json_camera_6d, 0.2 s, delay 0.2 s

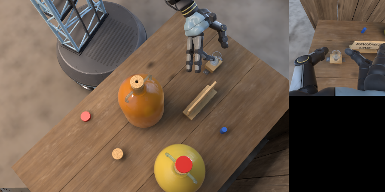R 278 -176 1020, 61 71 34, -71 69 -17, 50, tips 0 -38 175, 30 125 157, 0 35 178, -30 124 157. Camera 1758, -7 -32 -94
{"arm": {"position": [0.278, -0.176, 1.020], "rotation": [0.358, 0.137, -0.924, -0.705, 0.688, -0.172], "gripper": 0.050, "thumb": [0.000, -0.038, 0.175], "index": [0.030, 0.125, 0.157], "middle": [0.000, 0.035, 0.178], "ring": [-0.030, 0.124, 0.157]}}

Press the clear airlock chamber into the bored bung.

{"arm": {"position": [0.282, -0.161, 1.066], "rotation": [0.358, 0.136, -0.924, -0.705, 0.688, -0.172], "gripper": 0.043, "thumb": [0.000, -0.037, 0.176], "index": [0.030, 0.125, 0.157], "middle": [0.000, 0.034, 0.178], "ring": [-0.030, 0.125, 0.157]}}
